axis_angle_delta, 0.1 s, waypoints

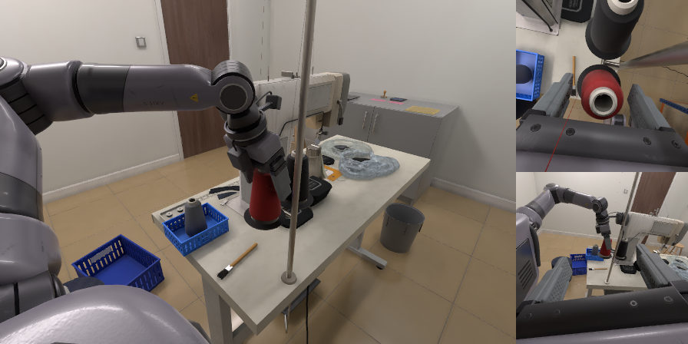R 326 -78 463, 10 99 -7, 93 -7 35, 94. L 434 370 278, 38 2 -92, 1 -100 -1, 80. Camera 121 66 529, 61 64 -46, 72 -69 0

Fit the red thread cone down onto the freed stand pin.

right position: 0.0 0.0 0.0
left position: -1.1 0.0 1.9; rotation: -0.91 0.42 -0.01 0.4; gripper: 9.4
